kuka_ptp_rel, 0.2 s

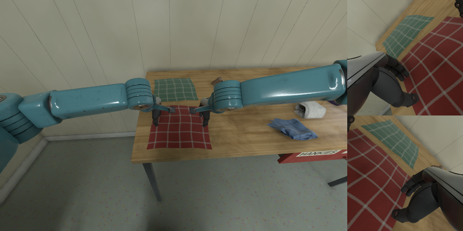R joints 122 32 -117 111 -123 64 -88, 578 -128 839, 0 0 -100, 100 -3 0, 44, tips 15 17 125, 21 76 126, 4 77 125. L joints 98 28 -88 105 48 -82 78, 581 71 839, -1 0 -100, -100 3 1, 43, tips 15 -17 124, 21 -76 125, 4 -76 125. Torso joints 173. Base. Head 0 45. Camera 210 0 1227, 71 0 -71, 0 -100 0

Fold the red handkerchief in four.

R: PTP_REL {A1 -1.67, A2 -0.36, A3 -0.57, A4 -0.54, A5 -1.99, A6 -0.56, A7 1.04}
R: GRIP(43.9)
L: PTP_REL {A1 -1.58, A2 -0.08, A3 -0.68, A4 -0.42, A5 -1.79, A6 1.00, A7 0.41}
L: GRIP(43.1)
